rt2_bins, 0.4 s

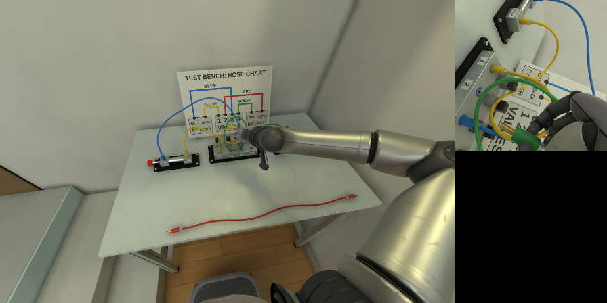R 566 -154 149, 62 -34 -71, 50 87 2, 2, tips 15 28 90, 15 47 92, 5 37 53, -8 36 47. Base. Camera 128 -14 581, 66 -10 -74, -15 -99 0

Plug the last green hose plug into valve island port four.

0 156 104 95 109 101 134 255 128 128 128 128 128 128 128 128 128 128 128 128 128 128 128
